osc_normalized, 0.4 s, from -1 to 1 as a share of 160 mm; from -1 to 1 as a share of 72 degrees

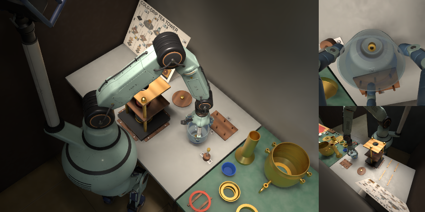R 255 -349 821, 0 0 -100, 95 32 0, 101, tips 0 -60 147, 51 28 146, -50 27 146. Base. Camera -583 -529 2256, 51 24 -83, 43 -90 1

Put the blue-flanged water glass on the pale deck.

[0.002, 0.006, 0.023, 0.000, 0.000, 0.000, -0.20, 0.000, 0.000, 0.000, 0.000, 0.000, 0.000, 0.000, 0.000, 0.000, 0.000, 0.000, 0.000]
